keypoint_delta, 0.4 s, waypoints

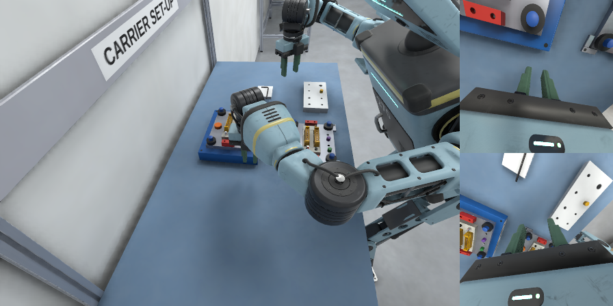R 184 500 909, 0 100 0, 87 0 49, 45. L 11 594 555, 0 100 0, 98 0 -20, 21. Base. Camera 670, -6 71 70, 100 9 0

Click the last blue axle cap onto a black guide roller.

R501500513499500502500500502 L500500500500500499500500499 B500500500
